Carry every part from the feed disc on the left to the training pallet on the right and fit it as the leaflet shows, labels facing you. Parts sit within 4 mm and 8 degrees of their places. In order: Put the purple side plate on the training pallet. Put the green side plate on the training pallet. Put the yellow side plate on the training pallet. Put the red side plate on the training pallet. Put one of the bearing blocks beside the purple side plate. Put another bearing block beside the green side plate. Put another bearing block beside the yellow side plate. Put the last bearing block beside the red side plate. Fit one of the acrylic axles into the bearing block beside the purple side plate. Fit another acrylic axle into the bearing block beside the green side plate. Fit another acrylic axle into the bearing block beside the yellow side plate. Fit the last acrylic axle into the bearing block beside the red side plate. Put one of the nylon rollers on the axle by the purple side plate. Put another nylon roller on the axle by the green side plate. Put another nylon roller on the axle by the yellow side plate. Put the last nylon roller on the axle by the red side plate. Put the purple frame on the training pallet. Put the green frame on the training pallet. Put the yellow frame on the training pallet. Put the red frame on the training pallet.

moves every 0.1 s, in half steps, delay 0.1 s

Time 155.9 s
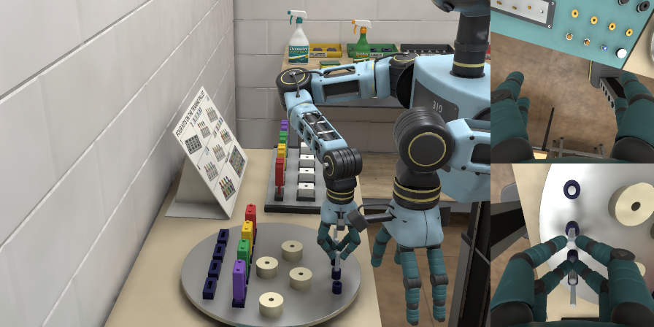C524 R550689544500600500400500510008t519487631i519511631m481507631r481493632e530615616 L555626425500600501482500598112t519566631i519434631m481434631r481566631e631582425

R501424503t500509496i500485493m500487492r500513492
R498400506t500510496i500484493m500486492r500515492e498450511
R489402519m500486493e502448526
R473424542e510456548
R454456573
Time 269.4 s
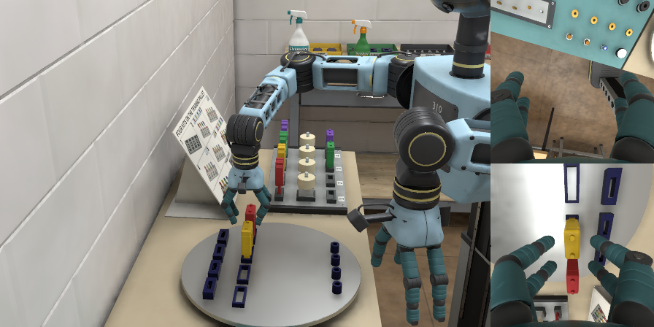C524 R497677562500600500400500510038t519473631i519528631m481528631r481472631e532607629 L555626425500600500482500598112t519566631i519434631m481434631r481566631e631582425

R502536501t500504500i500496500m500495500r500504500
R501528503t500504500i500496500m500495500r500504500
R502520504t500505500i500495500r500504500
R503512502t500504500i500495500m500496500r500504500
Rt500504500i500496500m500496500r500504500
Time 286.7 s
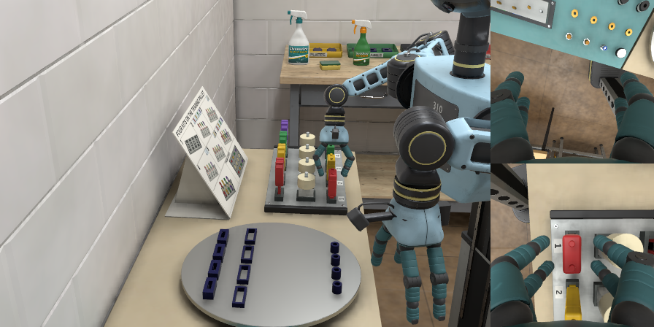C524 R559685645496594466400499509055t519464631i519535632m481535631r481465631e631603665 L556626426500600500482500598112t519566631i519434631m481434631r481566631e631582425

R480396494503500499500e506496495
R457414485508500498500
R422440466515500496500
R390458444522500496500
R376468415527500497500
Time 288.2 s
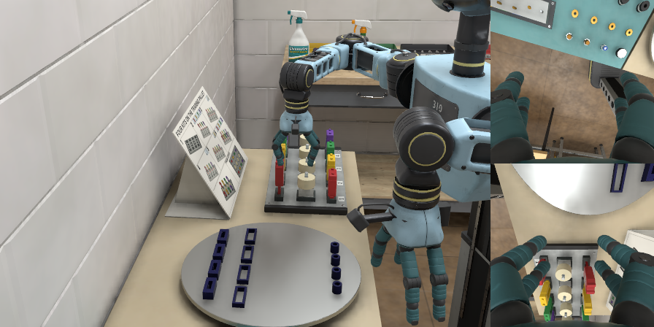C524 R529659606500600500400500509060t519462631i519538631m481538631r481462631e572604670 L556626425500600500482500598112t519566631i519434631m481434631r481566631e631582425

hold
hold
hold
hold
hold
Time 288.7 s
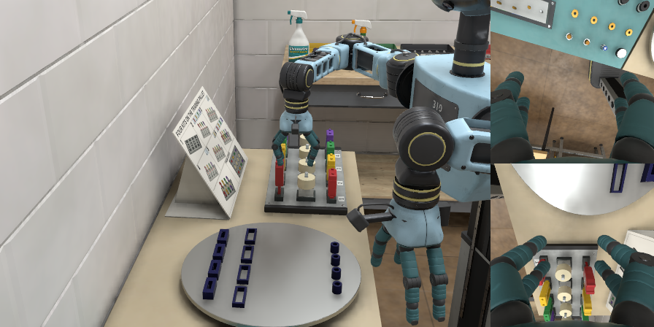C524 R529659606500600500400500509060t519462631i519538631m481538631r481462631e572604670 L555626425500600500482500598112t519566631i519434631m481434631r481566631e631582425

hold
hold
hold
hold
hold
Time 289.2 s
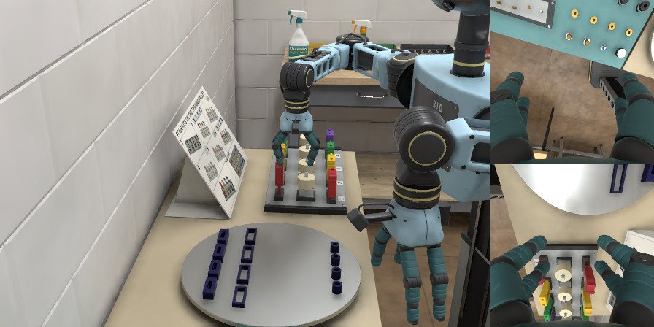C524 R529659607500600500400500509060t519462631i519538631m481538631r481462631e572604670 L556626426500600500482500598112t519566631i519434631m481434631r481566631e631582425

done
